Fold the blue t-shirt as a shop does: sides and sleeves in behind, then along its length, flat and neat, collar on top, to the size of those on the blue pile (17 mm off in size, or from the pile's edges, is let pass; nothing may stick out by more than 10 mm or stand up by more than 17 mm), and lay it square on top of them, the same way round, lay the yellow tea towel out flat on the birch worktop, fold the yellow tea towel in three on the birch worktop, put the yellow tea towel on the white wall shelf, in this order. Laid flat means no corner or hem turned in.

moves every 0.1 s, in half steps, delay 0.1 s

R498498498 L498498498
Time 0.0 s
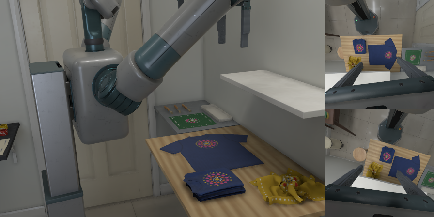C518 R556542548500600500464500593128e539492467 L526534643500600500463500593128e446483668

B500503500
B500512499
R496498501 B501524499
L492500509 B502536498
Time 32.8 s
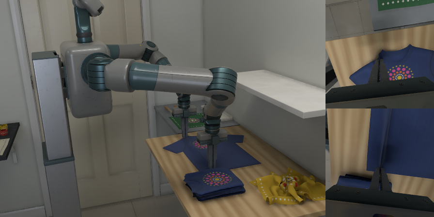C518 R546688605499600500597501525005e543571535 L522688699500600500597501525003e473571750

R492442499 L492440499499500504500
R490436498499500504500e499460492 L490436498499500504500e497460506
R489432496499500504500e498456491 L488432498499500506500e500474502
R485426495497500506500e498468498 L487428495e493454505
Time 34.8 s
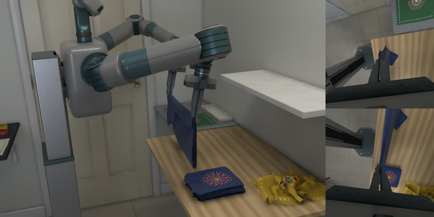C518 R525622601479598495595521524005e534535521 L501622695480598495595521525003e457534758

R443438491496500511500 L443436489495500513500e477474504
R443442491496500511500 L443442491495500513500
R441448491496500511500 L441446491496500511500
R441452491496500511500 L440452493498500512500
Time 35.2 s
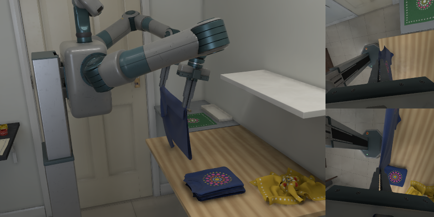C518 R516611599473596494593527524005e532530520 L491611694473596493593528524003e452528759

R440456493498500512500e492478501 L440456493498500512500
R440460493498500510500 L440462493498500512500
R442464493498500510500 L442464493498500510500
R446468494498500510500 L445468492498502510500
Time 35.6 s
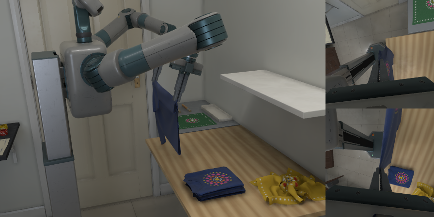C518 R506604598468594492591533523005e530526520 L482604693468594492591533524003e448525761

R450472493 L450472493499500508500e481488505
R454476494497500508500 L454476494499500508500e481488505
R456480494497500506500 L458478496499500508500e483490505
R462482495499500506500 L462482497
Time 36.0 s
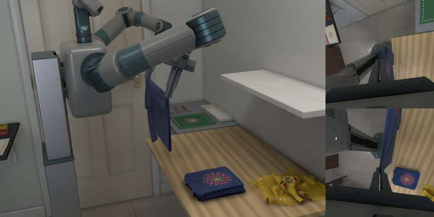C518 R498599597464593491590537523005e529524520 L474599692464593491590537524003e444523762

R468484496499500506500 L468486496499500506500
L480490496
hold
R496498499
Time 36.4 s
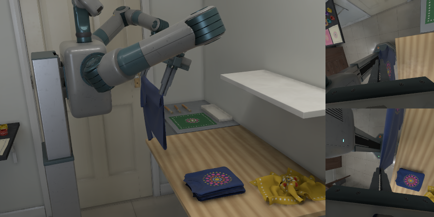C518 R493596597461592490589540523005e529522520 L468596691461592490589540523003e441522763

L496498499
hold
hold
hold
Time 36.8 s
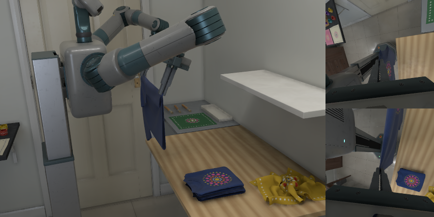C518 R492596597461591490589541523005e529522520 L468596691460591490588541523003e441522763

hold
L496500497
hold
hold
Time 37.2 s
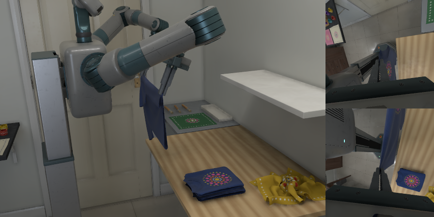C518 R492596597461591490589541523005e529522520 L468596691461591490588541523003e441522763

hold
hold
hold
hold
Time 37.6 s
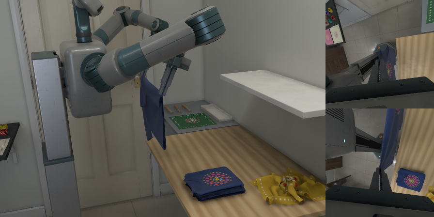C518 R492596597460591490589541523005e529522520 L468596691461591490588541523003e441522763

hold
hold
hold
hold
hold
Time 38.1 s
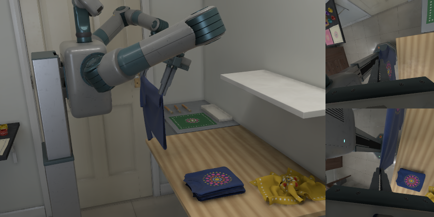C518 R492596597461591490589541523005e529522520 L468596691461591490588541523003e441522763

hold
R496508499 L498508500
R494518499 L498518500
R494530501 L498528502
R494534501 L498534502
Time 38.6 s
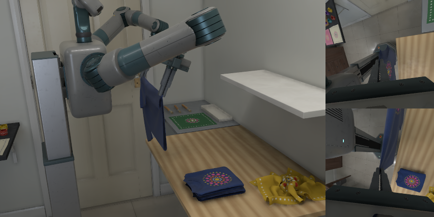C518 R492598597460591490589541522005e529523520 L468598691460591490588541523003e442523763

R494540501e510516510 L497540504
R492544501e512518510 L495546503
R492550501e514522513 L495550503498502500500
R491554502e517528515 L495552503
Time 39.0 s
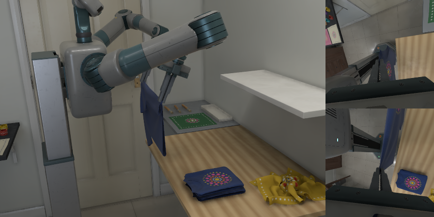C518 R491605597460591490588541522005e531526522 L468605692460591490588541523003e443527764

R493560503e520534514 L495558503
R493562503e519536516 L497560504
R494564501e518534513 L497564504
R495566503 L497566504e518532499
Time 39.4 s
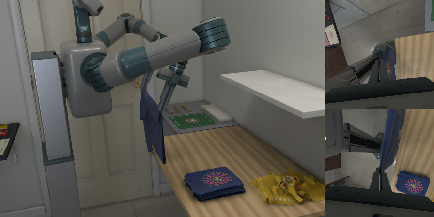C518 R490615598460591490588541522005e534531524 L467615692460591490588541522003e445532765

R495568503500502498500 L495568503
R495570503 L496570501500502498500
R495570503 L496570501
R498570502500502500500 L498570502
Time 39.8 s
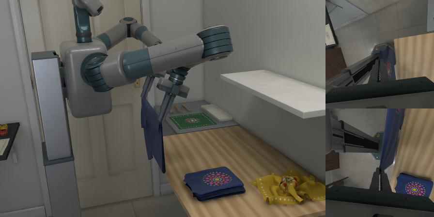C518 R490627598461591490589541522005e537537527 L467627693460591490589541522003e447538766

R502568502 L501568504502502498500
R506568503502504498500e512542512 L509568506500504498500e523536494
R517568507503506496500 L525568509501504496500
R528566511503506494500 L541566512501506496500
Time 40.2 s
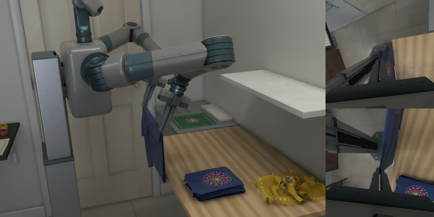C518 R491639599460591491589541521005e540545530 L468639694461591491589541520003e450545766

R544564514501506494500 L560564517501506494500
R556562518501506494500 L575564522501506494500
R565562520501506494500 L589562525501506494500
R571560521501506494500e507532516 L597560526503506492500e550534471
